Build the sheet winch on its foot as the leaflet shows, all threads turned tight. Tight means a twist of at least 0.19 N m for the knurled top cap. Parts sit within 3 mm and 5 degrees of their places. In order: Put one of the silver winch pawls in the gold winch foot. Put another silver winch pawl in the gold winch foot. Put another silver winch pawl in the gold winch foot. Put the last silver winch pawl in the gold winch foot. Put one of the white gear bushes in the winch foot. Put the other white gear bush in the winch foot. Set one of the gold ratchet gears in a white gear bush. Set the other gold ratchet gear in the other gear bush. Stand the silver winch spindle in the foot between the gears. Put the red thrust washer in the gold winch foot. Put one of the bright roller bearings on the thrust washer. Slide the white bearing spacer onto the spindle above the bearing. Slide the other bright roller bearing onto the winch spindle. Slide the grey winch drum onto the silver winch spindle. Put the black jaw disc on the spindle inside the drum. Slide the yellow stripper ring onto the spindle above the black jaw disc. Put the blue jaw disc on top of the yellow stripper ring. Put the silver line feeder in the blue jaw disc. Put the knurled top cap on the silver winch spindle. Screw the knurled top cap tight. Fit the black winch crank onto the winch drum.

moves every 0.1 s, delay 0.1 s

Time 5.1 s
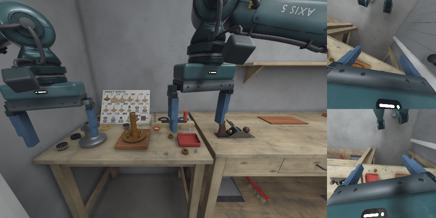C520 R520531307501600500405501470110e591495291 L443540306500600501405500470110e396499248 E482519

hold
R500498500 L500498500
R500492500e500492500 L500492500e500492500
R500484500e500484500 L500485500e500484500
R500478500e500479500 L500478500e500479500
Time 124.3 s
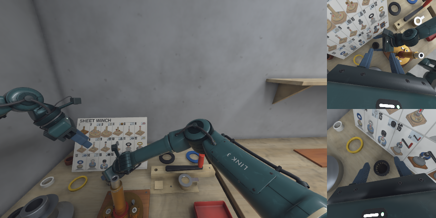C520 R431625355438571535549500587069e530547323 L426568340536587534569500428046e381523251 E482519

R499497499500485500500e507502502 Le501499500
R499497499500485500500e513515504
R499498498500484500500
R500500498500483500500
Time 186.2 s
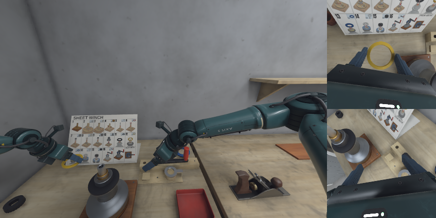C520 R487592345440577525538500592110e590525314 L397599350511586549597501476076e378534252 E482519

L544472479499509500500
L543473479500509500500
L543473479500509500500
L542473479499508500500e504483496
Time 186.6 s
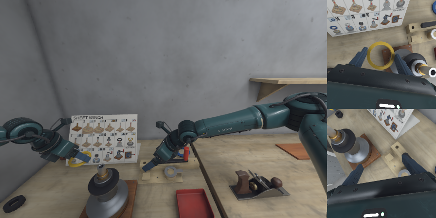C520 R487592345441577525538500592110e590525314 L418585340519586547592501462076e378526246 E482519

L543472479499508499500e506481497
L544473479499508499500
L543478479500508500500
L538494481500507500500
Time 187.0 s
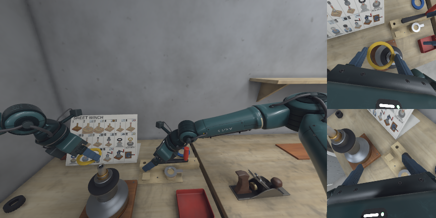C520 R487592345441577525538500592110e590525314 L434575332524587544588500453076e380520246 E482519

L530512485500506500500
L517525492
L505529497
L500526500
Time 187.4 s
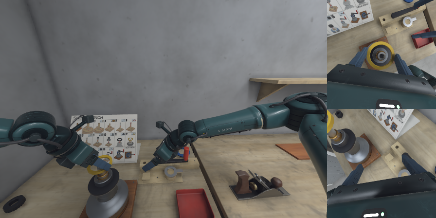C520 R487592345441577525538500592110e590525314 L445582327526587542585500447076e381520249 E482519

L500521500
L500512500e501501503
L500504500
hold
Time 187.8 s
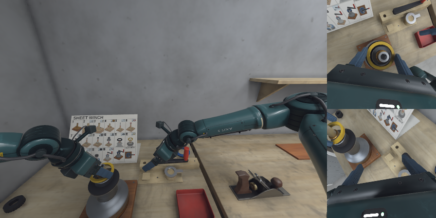C520 R487592345441577525538500592110e590525314 L445588327527587542585500447076e381521250 E482519

hold
L501504499
L502507498
L502507499
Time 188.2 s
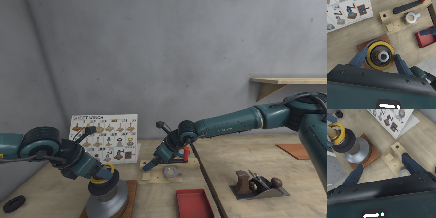C520 R487592345441577525538500592110e590525314 L446589326527587542585500447076e381522250 E482519

L501505500
L500504500
L499505500
L499507500
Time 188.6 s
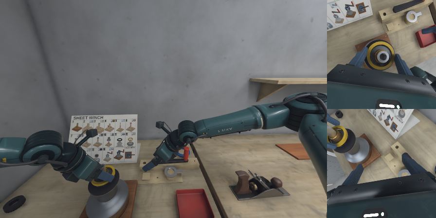C520 R487592345441577525538500592110e590525314 L446591326527587542585500447076e381522251 E482519

L500510500
L500509500
L500507500
hold
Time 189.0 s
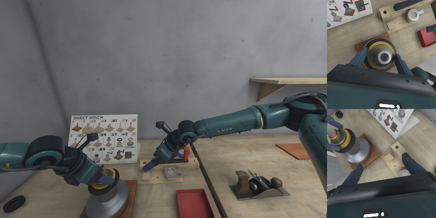C520 R487592345441577525538500592110e590525314 L446595326527587542584500447076e381524252 E482519

hold
hold
hold
L500501500500500501512
hold
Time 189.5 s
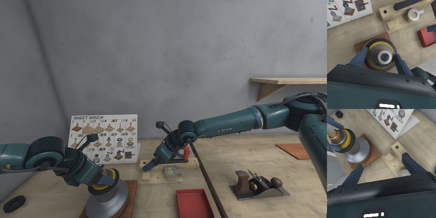C520 R487592345441577525538500592110e590525314 L446596326527587542585500447082e381524252 E482519

hold
L500500500
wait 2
R507499506 L499493498
R516498513500501500500 L498484497
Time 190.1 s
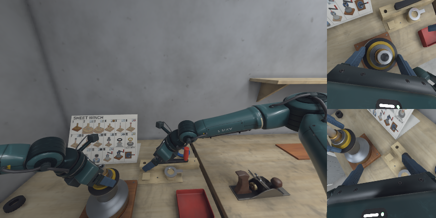C520 R487592345441577525538500592110e590525314 L446596326526587542585500447088e381524252 E482519

R525498522500502500500 L498473496
R529499531500503500500 L497465496e498487486
R529499538500503500500 L493462503e499488488
R527500543500504500500 L487464512500500499500e500492493
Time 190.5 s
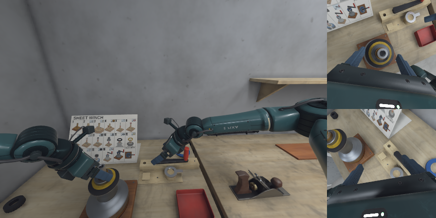C520 R498592356441577526541500591110e598530311 L444583325526587543585501447088e380519246 E482519

R524501547500504500500 L478476523
R521502548500504500500 L470490531
R519503548501505500500 L467501535
R518505548501505500500 L467505536
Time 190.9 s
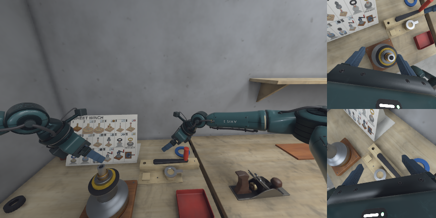C520 R509592376443577529547501589110e596535313 L434575335527587542585500447088e380522249 E482519

R519509547500505500500 L466506536
R521515545500505500500 L466507535
R523522540501504500500 L466507535501500500500
R525528534501504499500 L467507535e511512522
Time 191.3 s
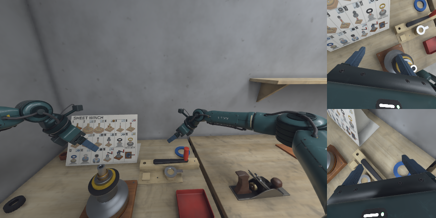C520 R517598396445577533552501585110e591542318 L419578350527587542585500447088e383528257 E482519

R526534528501505499500 L468506534501500499500e514511524
R524536522501505500500 L471505530
R522535517500504500500 L477504523
R517531512500503500500 L486502515
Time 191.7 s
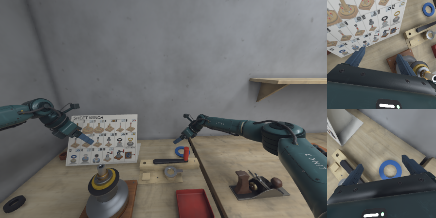C520 R527610406447577537557500582110e587549320 L407580363528586542584499446088e388532265 E482519

R511526504 L493501507
R506522498501502500500
R503519497
R501516498500501500500
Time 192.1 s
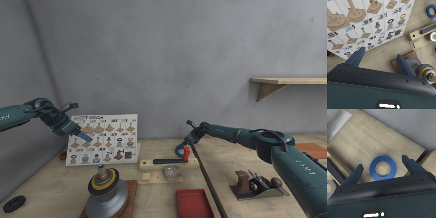C520 R532624408449577539560500580110e586558320 L403581367527586542585500447088e390534268 E482519

R500510499
hold
hold
hold
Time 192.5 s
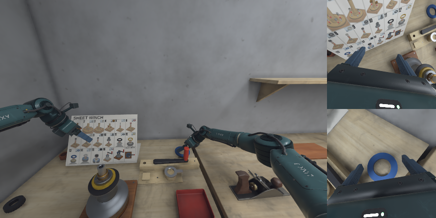C520 R532627408449577539560500580110e586559320 L403581367527586543585500447088e390534268 E482519

R499505499
R498510497
R498515497
R499517498
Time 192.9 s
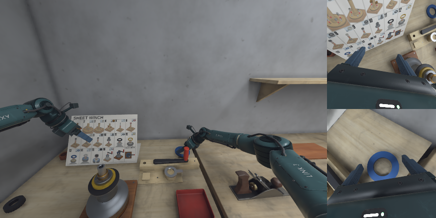C520 R532630407449577539560500580110e585560320 L403581367527586543585500447088e390533268 E482519

R500515499
R500510500
R500505500
R500502500
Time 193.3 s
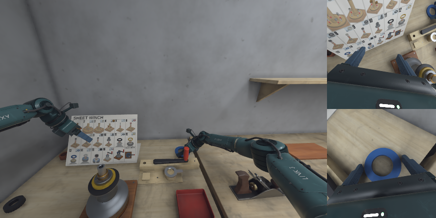C520 R531636406449577539560500580110e584564320 L403581367527586543585500447088e390533268 E482519

hold
R500500500500500500460
R500500500500500500460
R500500500500500500460
R500500500500500500490
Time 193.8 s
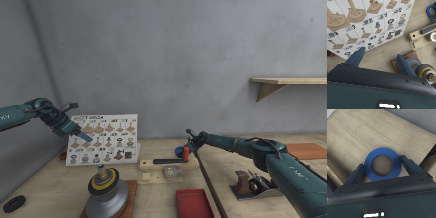C520 R531636406449577539560500580104e584564320 L403581367527586543585500447088e390533268 E482519

R500500500500500500490
R500500500500500500490
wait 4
R500490501e502489500
R500479502
R500468507
R500463511500498500500
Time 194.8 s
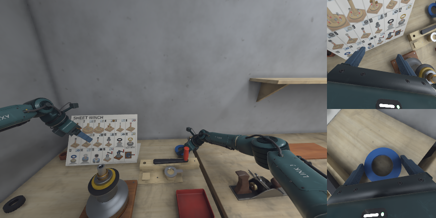C520 R531631407449576539560500580103e585560320 L403581367527586543585500447088e390533268 E482519

R499465512
R496471508500499500500
R491473499500499500500
R485474489500498500500
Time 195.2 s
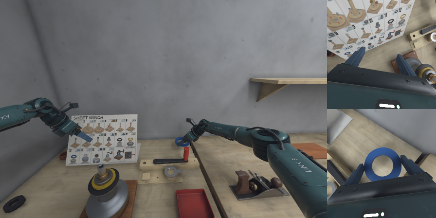C520 R531617411448577538559500581103e583554321 L403581367527586543585500447088e390533268 E482519

R479474477500498500500
R474475469500497500500
R471477464500497500500
R470479462499497500500
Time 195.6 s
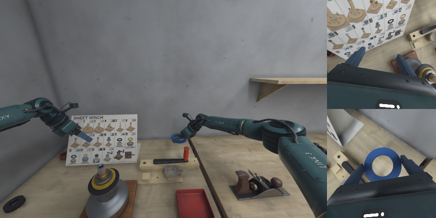C520 R522606403447576537557500582103e588546319 L403581367527586543585500447088e390533268 E482519

R470481461499497500500e506475493
R470482460500497500500
R469482460500497501500
R469482461499497501500
